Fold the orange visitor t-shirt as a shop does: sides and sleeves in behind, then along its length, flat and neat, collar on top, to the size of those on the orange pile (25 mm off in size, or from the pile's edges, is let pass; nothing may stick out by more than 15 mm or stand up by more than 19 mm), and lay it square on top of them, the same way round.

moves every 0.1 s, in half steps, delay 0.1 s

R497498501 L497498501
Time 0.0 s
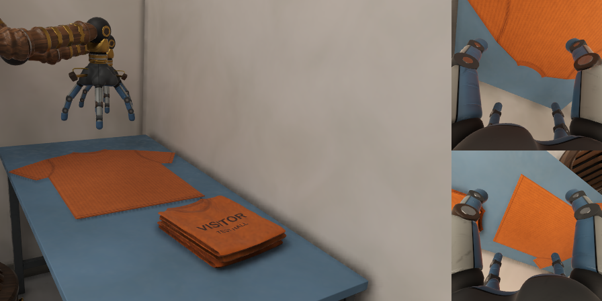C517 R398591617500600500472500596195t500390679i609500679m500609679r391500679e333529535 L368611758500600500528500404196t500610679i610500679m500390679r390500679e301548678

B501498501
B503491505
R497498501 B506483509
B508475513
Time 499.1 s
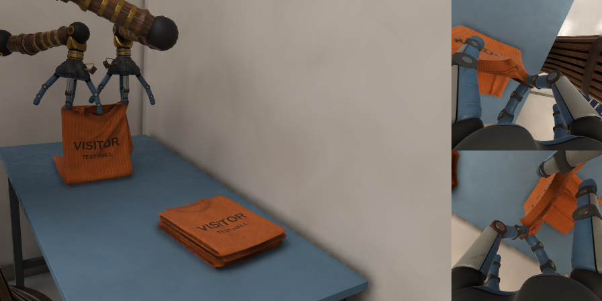C517 R403593696506599485466516593001t500488674i629500671m500508672r385500677e448518616 L356595666493596473521475405000t500511674i615500677m500492672r384500677e266546725

R527492452 L524494454498500499500
R525498452e513488456 L524498454e540496485
R525504452 L524504454e540496485
R527508452 L524508454
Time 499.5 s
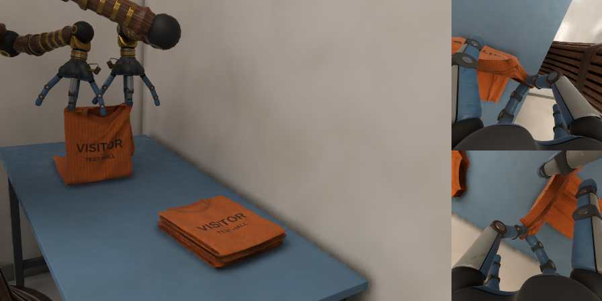C517 R410592684506599485466516593001t500488674i629500671m500508672r385500677e451516601 L363594654492596472522475406000t500511674i615500677m500492672r384500677e278546720

R526512450 L525514452
R526516450 L525516452
R525520452 L522518453503500499500
R524520454500500500500 L522520455
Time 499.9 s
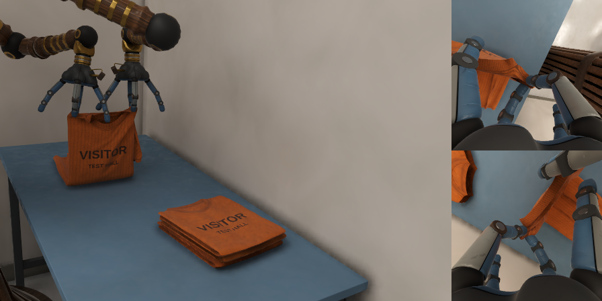C517 R416596674505599485466516593001t500488674i629500671m500508672r385500677e452516591 L369598645492596473522475406000t500511674i615500677m500492672r384500677e284547716

R524522454 L523522455e535498477
R523522455502500501500 L523522457
R523522457 L519522460501500498500
R519524460 L519522460
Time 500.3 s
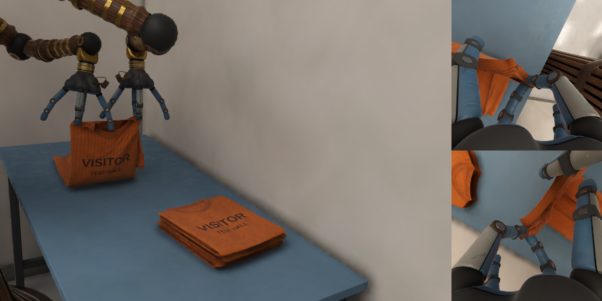C517 R423602663505599486466515593001t500488674i629500671m500508672r385500677e450516575 L375603634492596474522476405000t500511674i615500677m500492672r384500677e293547709

R519524460 L519524462503500499500
R519526462502500501500 L519526462e524510464
R519528462 L519526462503498497500e521512463
R519530462503500499500 L518528464e522506470
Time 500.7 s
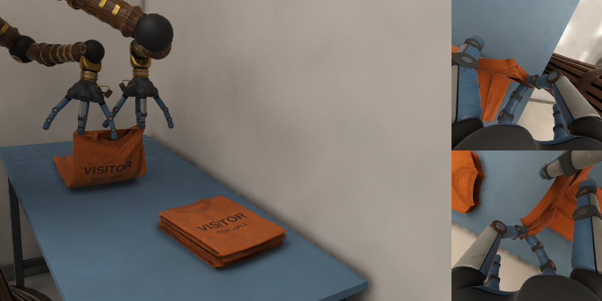C517 R427607656504599486466514593001t500488674i629500671m500508672r385500677e449516568 L380609627491596475522477405000t500511674i615500677m500492672r384500677e298549703

R520530465503500499500 L515530465503500497500
R517532466504500501500 L515532467504500495500
R517534466 L516534470504498495500
R517534466502498501500 L514534469506498496500
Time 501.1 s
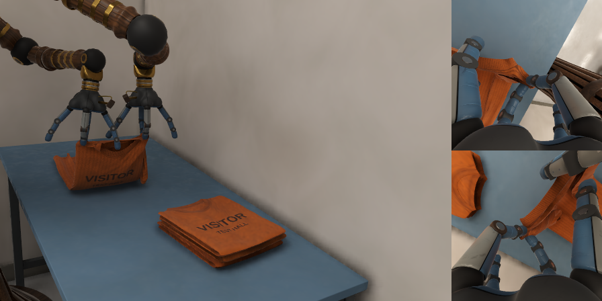C517 R432615648504599488466512593001t500488674i629500671m500508672r385500677e446517558 L384616620493597478522480405000t500511674i615500677m500492673r384500677e303550696

R516536470503498499500 L514536469
R515536472504500500500 L513534473503500497500
R507520481 L506520483503500497500
hold
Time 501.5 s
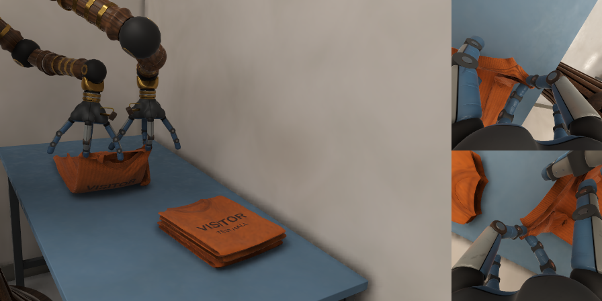C517 R436623642503600491465510593001t500488674i629500671m500508672r385500677e442519551 L388624614495598481522483404000t500511674i615500677m500492673r384500677e307551689

hold
L497498503499500497500
hold
hold
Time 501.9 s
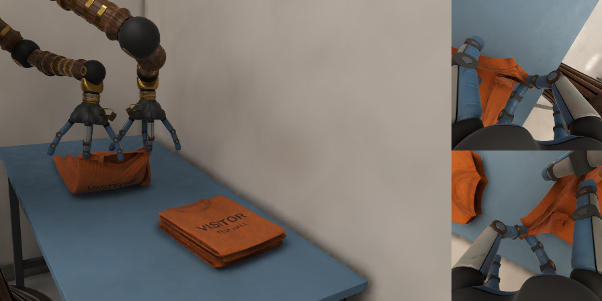C517 R436623642503600491465510593001t500488674i629500671m500508672r385500677e442519550 L388624614496598481522482404000t500511674i615500677m500492673r384500677e307551689

L497498497
hold
hold
hold
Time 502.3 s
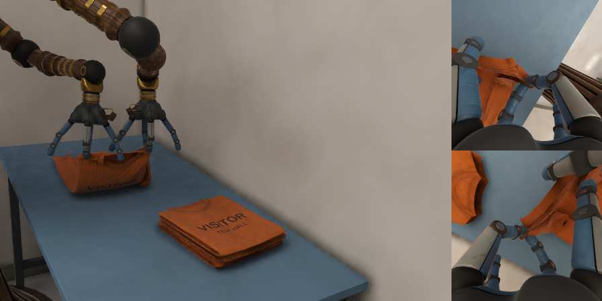C517 R436623641503600491465510593001t500488674i629500671m500508672r385500677e442519550 L388624614496598481522483404000t500511674i615500677m500492673r384500677e307551689

R498502499 L499500497
R504516489500498500500 L505514487503500499500e518492486
R509532476 L509530476505500498500e525492473
R511538470502498501500 L511536472507500498500e526496465
R513538471 L511536472507500498500e522498464
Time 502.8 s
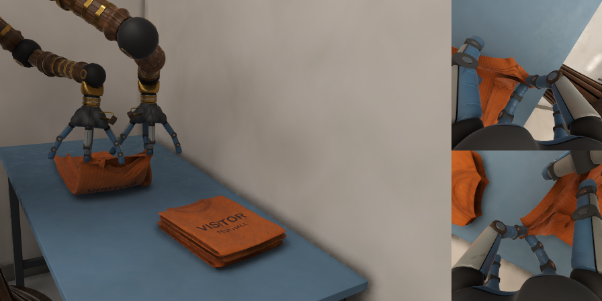C517 R438629638503600491464510593001t500488674i629500671m500508672r385500677e440520547 L390629610496599484522485404000t500511674i615500677m500492673r384500677e311550684

R513536473502498501500 L512534475505500498500e520498465
R509536476 L511534476505498498500e520498465
R509536478504500500500 L509536478506498496500e519498462
R509536478504500500500 L509536478506500496500e517498461
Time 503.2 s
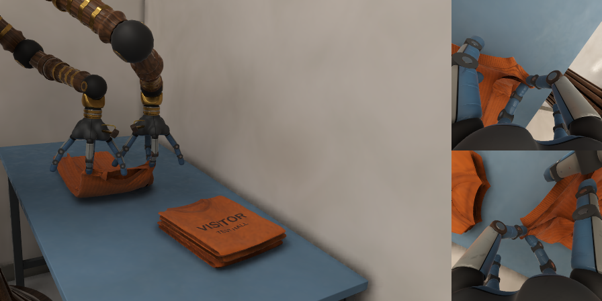C517 R441636633503600492463508592001t500488674i629500671m500508672r385500677e438521545 L393637606496599488522489403000t500511674i615500677m500491673r384500677e314550678

R509534478 L509534478505500498500e517498461
R509536478502500501500 L508534479505500498500m500525480e517498461
R510534480504500501500 L508534479506500496500e518496460
R510534480506500502500 L508536479506500496500
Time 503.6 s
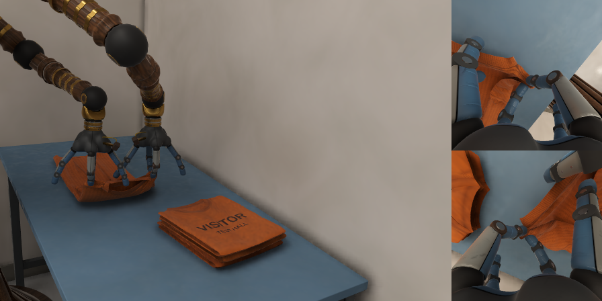C517 R443645629502600494463506593001t500488674i629500671m500508672r385500677e435524542 L396645601498600492522493403000t500511674i615500677m500491673r384500677e317550670

R507536481 L507536481508500497500
R507536481504500500500 L507536481508500497500
R506534483504500500500 L506534483506500496500
R506530483504500501500 L506532485503500497500m500526480
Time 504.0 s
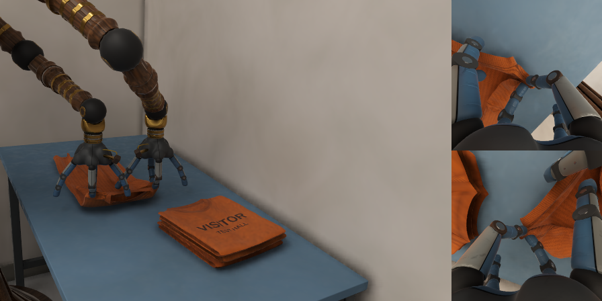C517 R446655624501600498463502593001t500488674i629500671m500508672r385500677e432528539 L398655597499600498522498403000t500511674i615500677m500491673r384500677e321549657

R504528489 L504528489503500499500
R504526491503500499500 L503524493
R500522494 L500522494
R500516496 L498518493
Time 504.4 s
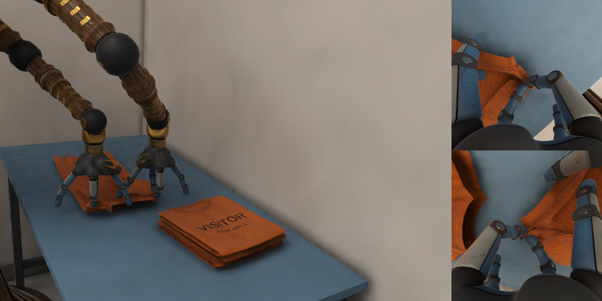C517 R447661622500600500463500593001t500488674i629500671m500508672r385500677e430530539 L400661595499600500522500403000t500511674i615500677m500491673r384500677e322549651

R499508497 L497508497
L496500499501500498500m500525481
hold
hold
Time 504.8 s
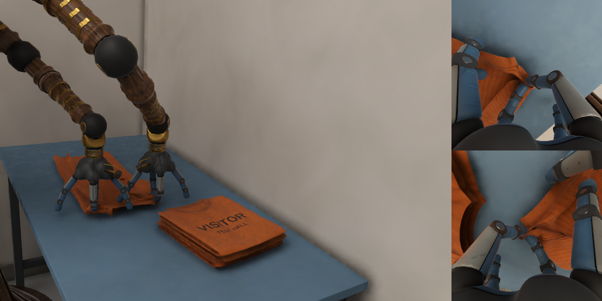C517 R448664621500600500463500593001t500488674i629500671m500508672r385500677e430531540 L400663594500600500522500403000t500511674i615500677m500491673r384500677e322549649

L497498501t500482488
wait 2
L496498500
Lm500525481
Lt500483488m500524482
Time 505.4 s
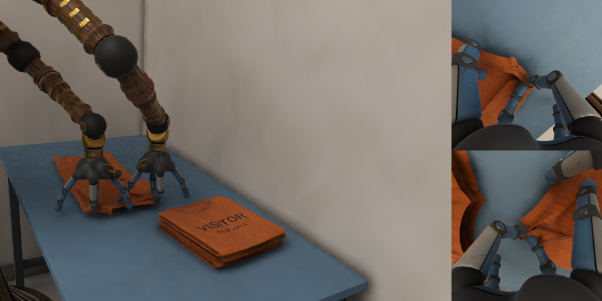C517 R448664621500600500463500593001t500488674i629500671m500508672r385500677e430531540 L400663594500600500522500403000t500511674i615500677m500491673r384500677e322550649

hold
Lt500484489
Rt500517488i501500499m500477483r497500499 Lt500486490i503500499m500520485r497500498
Rt500506496i505500496m500492495r485500492 Lt500497497i514500493m500507495r486500492
Rt500492502i514500489m500510504r476500485 Lt500509503i521500487m500490504r478500487
Rt500488505m500516507r479500486 Lt500513504i524500484m500484506r479500487
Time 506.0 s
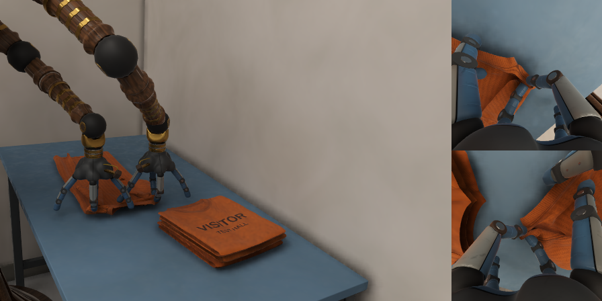C517 R448664621500600500463500593002t500487674i628500671m500508672r375500673e430531540 L400663594500600500522500403001t500512674i624500673m500491673r376500673e322550649

Rt500487505m500519508r485500489 Lt500514505i518500487m500482507r485500489
Rt500493502i506500495m500511504r491500493 Lt500507502m500491503r490500492
Rt500498500i505500496m500503501 Lt500501501
Rt500501500i505500496 Lt500499500
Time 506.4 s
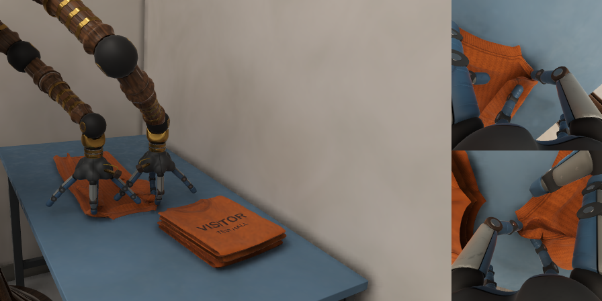C517 R448664621500600500463500593032t500474679i639500664m500526679r355500658e430531540 L400663594500600500522500403031t500526679i645500658m500475679r355500658e322550649

Ri505500496r499500499
Ri505500496
hold
hold
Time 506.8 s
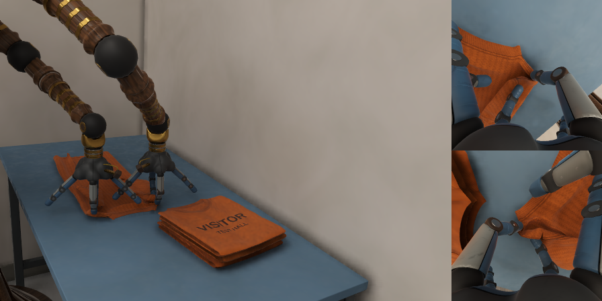C517 R448664621500600500463500593030t500475679i644500659m500525679r354500658e430531540 L400663594500600500522500403030t500525679i645500658m500475679r354500658e322550649

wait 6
R496498500
hold
hold
R498498499
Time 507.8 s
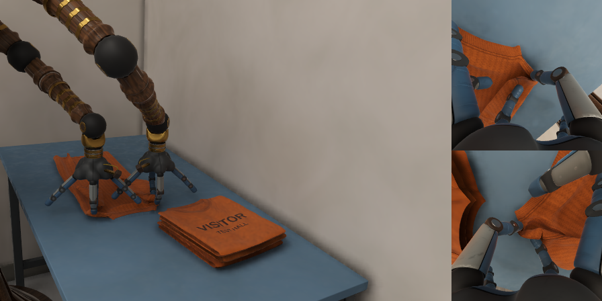C517 R447664621500600500463500593030t500475679i646500658m500525679r354500658e429531540 L400663594500600500522500403030t500525679i645500658m500475679r354500658e322550649

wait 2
R500498494 L500500496
R504498489 L502502488
R506498485 L501500485
R504496484 L503498486
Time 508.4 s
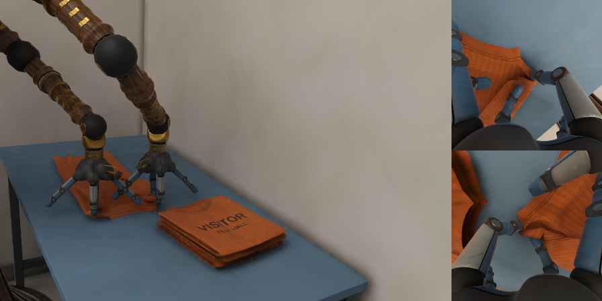C517 R449664620500600500463500593030t500475679i646500658m500525679r354500658e429530539 L401664592500600500522500403030t500525679i645500658m500475679r354500658e323549646

R505496487 L503498486
R504498489 L502498488
R504494491 L501494487
R504486491 L501488487
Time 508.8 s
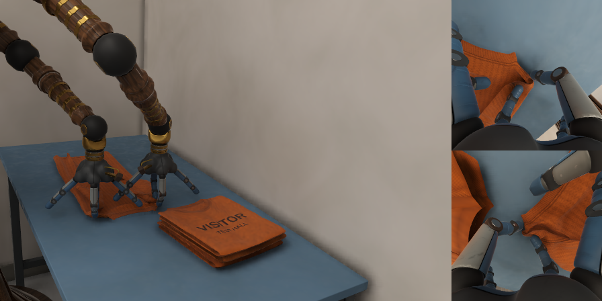C517 R450663617500600500463500593030t500475679i646500658m500525679r354500658e429529537 L402664589500600500522500403030t500525679i645500658m500475679r354500658e324548643

R505478491 L502484488
R505474493 L502478488
R504472495 L500476489e511486498
R503470497 L497474492
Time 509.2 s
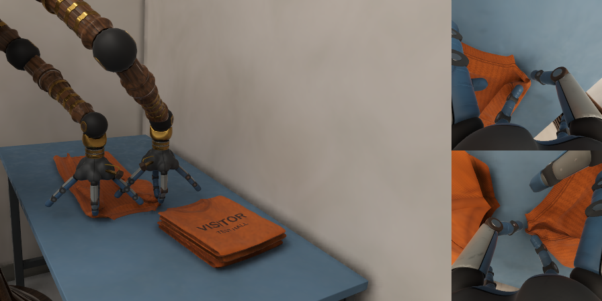C517 R451659616500600500463500593030t500475679i646500658m500525679r354500658e430526535 L403660587500600500522500403030t500525679i645500658m500475679r354500658e325547642

R503468503 L494472500500504500500
R503468510 L490470505500506500500
R504466519500496500500 L486466508500508500500
R503464525500494500500 L482462513500512500500
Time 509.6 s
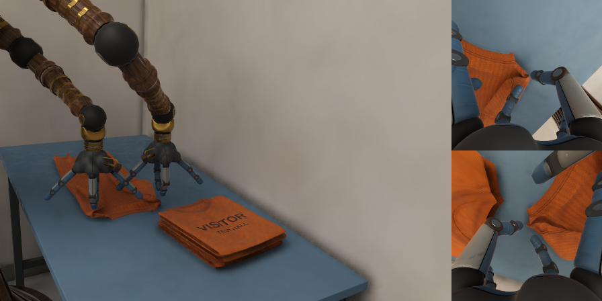C517 R453652617500600500462500593030t500475679i646500658m500525679r354500658e431523534 L402654587501600500519500402030t500525679i645500658m500475679r354500658e325546647

R503462531500492500500e526478523 L480462518499516502500
R504464534500490500500 L480464520499518502500
R504468534499490502500 L479466522502520501500
R501470532500490500500 L477468521502520501500e501492537
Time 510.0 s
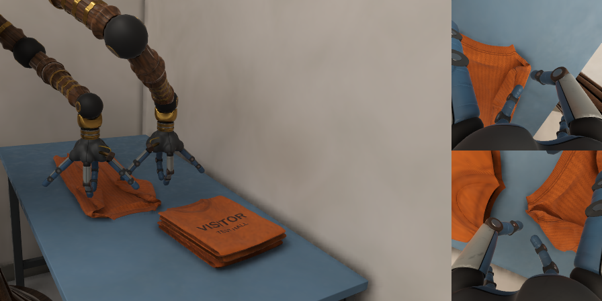C517 R454644625500600500455500589030t500475679i646500658m500525679r354500658e437517539 L398645592501600500504500400030t500525679i645500658m500475679r354500658e323547660

R499474532500488500500 L478474519499518502500
R495480530500486500500 L479480522499518502500
R493482529500484500500 L481484523501518503500
R492484531500480500500 L480484524501518503500
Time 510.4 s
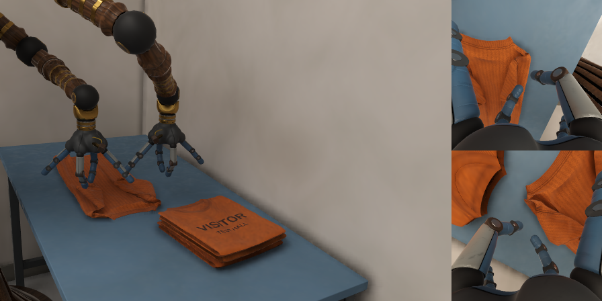C517 R454640632500600500447500585030t500475679i646500658m500525679r354500658e440515543 L394641596501600499491500400030t500525679i645500658m500475679r354500658e321547668

R490486532500476500500 L477484526500518500500
R488486532500474500500 L477488528500518500500
R487486534500470500500 L477490528502520501500e496492528
R485490535502468501500 L477490528502520501500e495490530
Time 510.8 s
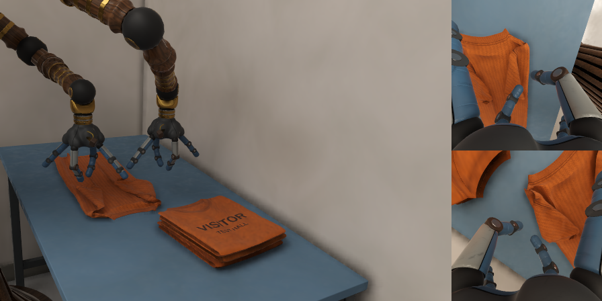C517 R452636640500600499429501571030t500475679i646500658m500525679r354500658e446512552 L389638603501600500474500403030t500525679i645500658m500475679r354500658e318546678

R482494536502466501500 L476494529499520502500e490494531
R483494534500468500500 L474496529499520502500e489496528
R488494519500480500500 L483496517
R496496505
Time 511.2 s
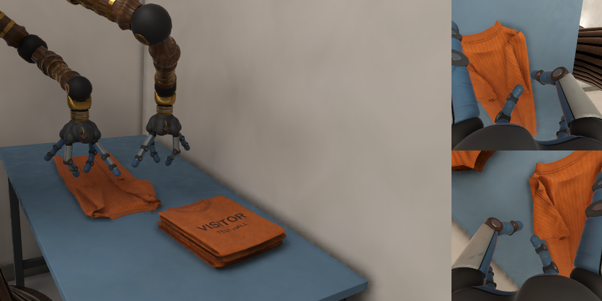C517 R449636647500600499416500554030t500475679i646500658m500525679r354500658e449510559 L385637609501600499462500407030t500525679i645500658m500475679r354500658e315546685

L497500497501500503500
hold
L498498499
R497498503501498498500 L496498505501502498500t500497500m500503500
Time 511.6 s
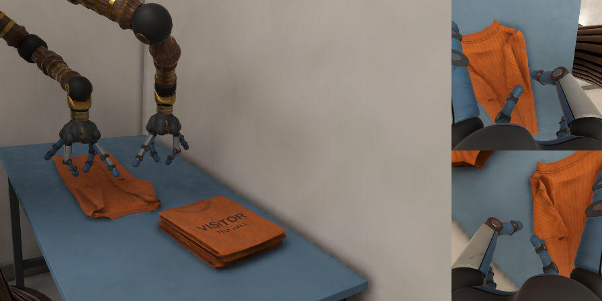C517 R449635647500600500415500553030t500475679i646500658m500525679r354500658e449510559 L385637608500600500462500408030t500525679i645500658m500475679r354500658e315546684

R498500516501486498500 L491506522501512498500t500495500m500505500
R502500529500474500500 L488512538500522500500t500495500m500505500
R504500534500470500500 L486514544500526500500t500496498m500506497r501500501
R504500534500470500500 L486516542500526500500t500489494i496500503m500515492r505500504
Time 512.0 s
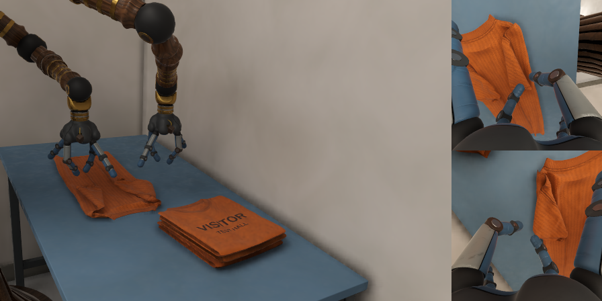C517 R450636651500600500409500541030t500475679i646500658m500525679r354500658e450509563 L383639614500600500451500413021t500520679i645500658m500480679r354500658e313546687

R504502529500470500500 L486516537500524500500t500500501i501500499m500500501r500500499e492490527
R505500527501470498500 L486516536500522500500t500503502m500496503r498500498
R503500527501472498500 L489516534500522500500
R501500526500474500500 L488518532500520500500
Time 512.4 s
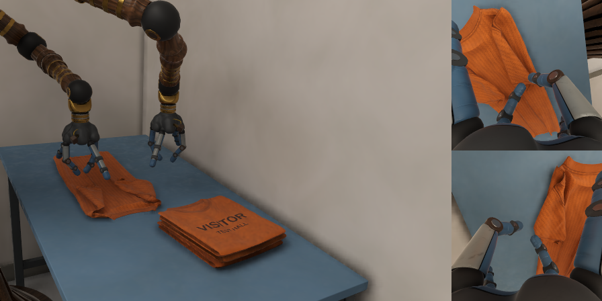C517 R452637659500600500401500516030t500475679i646500658m500525679r354500658e453507573 L380643624501600500434500425017t500519679i646500658m500482678r354500657e309544696

R501502526500474500500 L490516531500518500500
R502502524501476498500 L491518529502516501500
R498500521501476498500 L493518525502514501500
R499500519500476500500 L492518521500514500500
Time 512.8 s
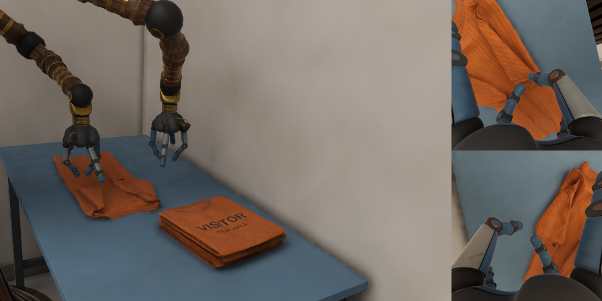C517 R452638664500600500400500499030t500475679i646500658m500525679r354500658e454507578 L379647630500600500426500433018t500519679i646500657m500481678r353500657e307544698

R499502515500478500500e505496527 L493518519500512500500e499496508
R497502514502480501500e503496525 L495518518500510500500e502496505
R496502516502480501500 L498518516500508500500e500498500
R497502514501480498500 L498518512500508500500
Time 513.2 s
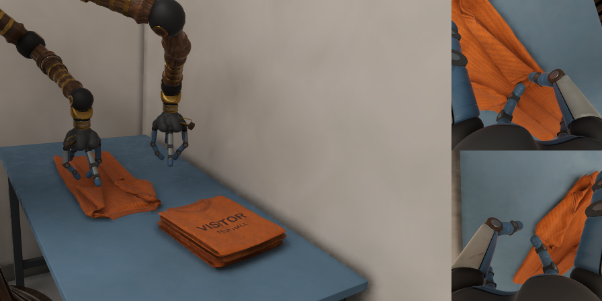C517 R453639669500600500402500480030t500475679i646500658m500525679r354500658e455505585 L378652635500600500419500441018t500519679i646500657m500481678r353500657e306544700

R497502514501480498500 L498520510501508498500
R495502513500482500500 L498520510501506498500
R496502511500482500500 L497520507500504500500
R496502511500482500500 L498522506500504500500
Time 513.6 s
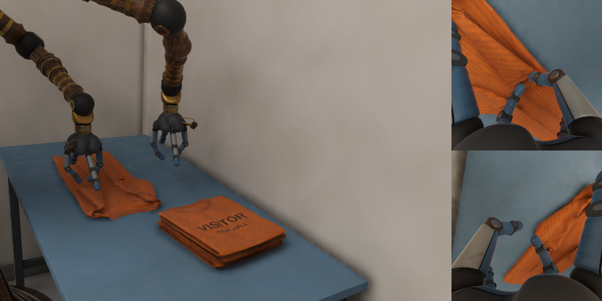C517 R452639671500600500406500467030t500475679i646500658m500525679r354500658e455505588 L379656637500600500417500445018t500519679i646500657m500481678r353500657e306544700

R496502509500484500500 L497520503
R496504509500484500500 L497518501
R495504509500484500500 L497520501
R495502509501486498500 L498518499e506502489
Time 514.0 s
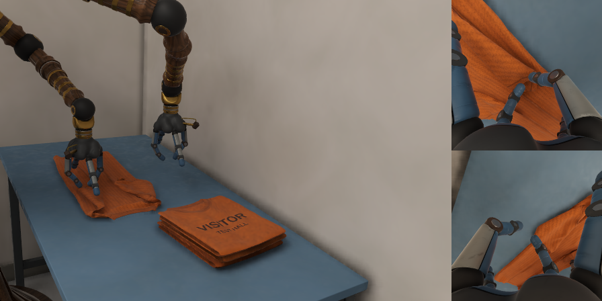C517 R452641674500600500411500454030t500475679i646500658m500525679r354500658e455505592 L379661638500600500416500446018t500519679i646500657m500481678r353500657e305546698

R495502507501488498500 L498518499
R496502505500488500500 L498516499
L496508499
hold
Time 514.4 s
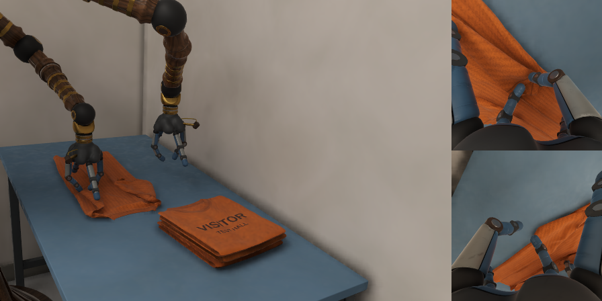C517 R452642675500600500416500446030t500475679i646500658m500525679r354500658e455505594 L379665638500600500416500446018t500519678i646500657m500481678r353500657e306547696

R496498499
Lt500501501
Lm500499501
L498502499
hold
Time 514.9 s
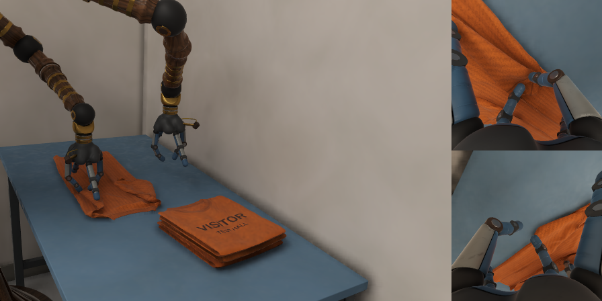C517 R452642675500600500416500446030t500475679i646500658m500525679r354500658e455505594 L379666638500600500416500446018t500519679i646500657m500481679r353500657e306548696

R498498499
hold
Lt500501500
Lm500498501
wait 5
Lt500482493m500515492
hold
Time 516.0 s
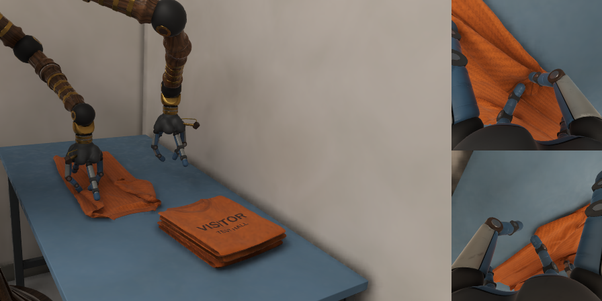C517 R452642675500600500416500446030t500475679i646500658m500525679r354500658e455505594 L379666638500600500416500446017t500519679i646500657m500482679r353500657e306548696

Lt500482492m500514492
Lt500485492m500513493
hold
hold
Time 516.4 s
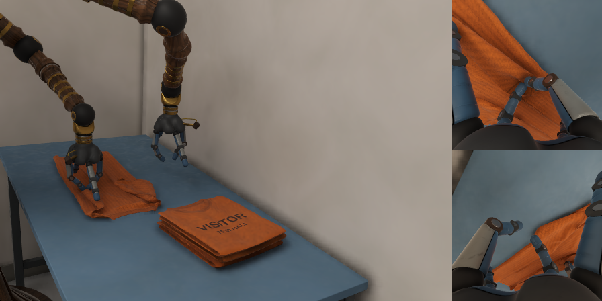C517 R452642675500600500416500446030t500475679i646500658m500525679r354500658e455505594 L379666638500600500416500446000t500506676i646500657m500488676r353500657e306548696

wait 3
L498490499
L498482499
L500478500500502500500
L503478499
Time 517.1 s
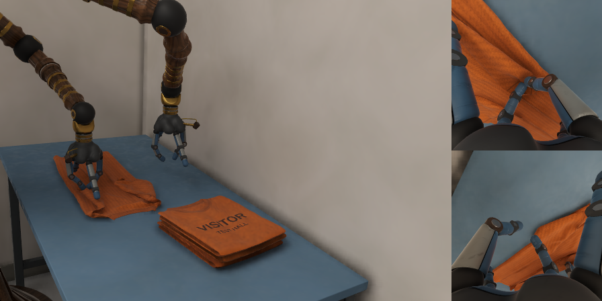C517 R452642675500600500416500446030t500475679i646500658m500525679r354500658e455505594 L379664638500600500416500446000t500506676i646500657m500488676r353500657e306547696

L504478500
L504476500
L511476498
L517476496m500515491
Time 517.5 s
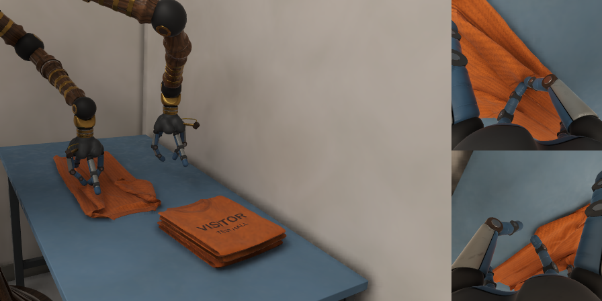C517 R452642675500600500416500446030t500475679i646500658m500525679r354500658e455505594 L380659638500600500416500446000t500506676i646500657m500488676r353500657e306545698

L520476497e524484494
L520476497
L513484499
hold
